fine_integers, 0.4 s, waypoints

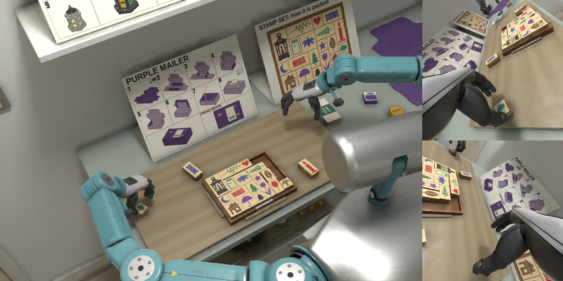R 534 -239 136, 0 0 -100, 82 57 0, 84, tips 15 -3 124, 21 96 125, 4 96 125. L 604 326 74, 0 0 -100, -36 93 0, 50, tips 15 -14 125, 21 -80 126, 4 -79 125. Base. Camera -128 547 1182, 55 -36 -76, -60 -80 -5
53436,-23936,13640,14523,27857,-18,8351,1541,-266,12407,2121,9566,12542,419,9606,12516,60434,32558,7384,5828,-30845,21,5016,1518,-1443,12465,2060,-7975,12584,390,-7942,12509,0,0,0

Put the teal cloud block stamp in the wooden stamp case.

53467,-23952,13580,14450,27947,-76,8374,1524,-266,12403,2116,9584,12539,423,9623,12517,60561,33005,7161,5914,-30856,-93,5004,1526,-1451,12467,2054,-7994,12578,394,-8031,12596,4,27,1
